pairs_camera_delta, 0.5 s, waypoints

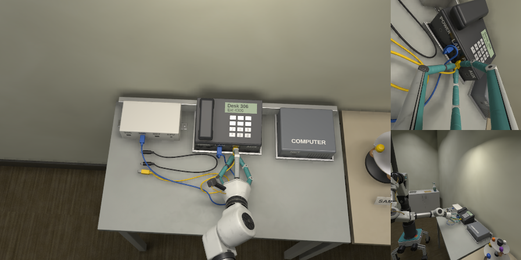R 124 85 1277, 6 -56 83, 87 -37 -31, 12, tips 0 -8 199, 16 10 199, -9 5 200. Base. Camera 1248, -1 -40 -92

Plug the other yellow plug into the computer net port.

position x=-1 y=+1 z=+0 rotation rx=+0.2 ry=-0.5 rz=-0.2 grip=+24 thumb thumb_x=+0 thumb_y=-16 thumb_z=+0 index index_x=+4 index_y=+2 index_z=+0 middle middle_x=-13 middle_y=+8 middle_z=-2 | base forward=+0 left=+0 turn_left=+0.0
